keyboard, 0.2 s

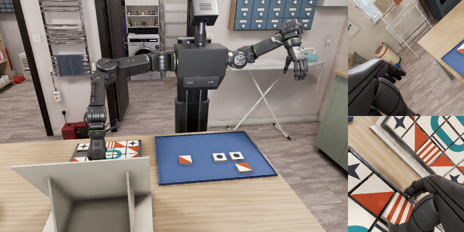R -274 585 757, -2 99 14, 12 14 -98, 46, tips 13 9 105, 20 67 105, 5 67 105, -8 36 47, -18 35 43. L 504 288 1005, 0 100 0, -13 0 99, 81, tips 13 10 103, 18 -89 104, 3 -90 105, -11 -90 102, -24 -88 86. Base. Camera 1475, 0 44 90, 100 0 0

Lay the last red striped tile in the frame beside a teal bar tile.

R> f1 x14 thumb -1 -14 1 index 0 5 1 middle 0 5 1
